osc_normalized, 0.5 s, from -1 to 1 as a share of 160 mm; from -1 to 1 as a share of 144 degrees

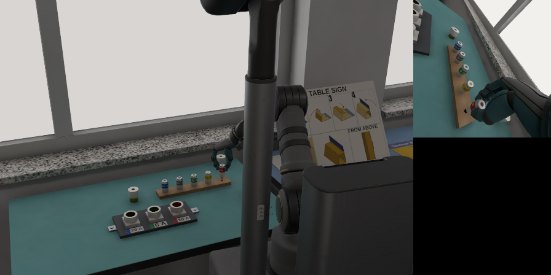R 586 31 63, 0 0 -100, 71 71 0, 15, tips 13 26 104, 20 53 105, 5 54 105. Base. Camera -775 436 792, 89 -23 -40, -25 -97 -1

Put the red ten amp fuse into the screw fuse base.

[-0.415, 0.509, 0.210, 0.001, 0.000, 0.080, 0.99, -0.001, 0.021, -0.003, 0.004, -0.009, -0.002, 0.001, -0.007, 0.000, 0.000, 0.000, 0.000]
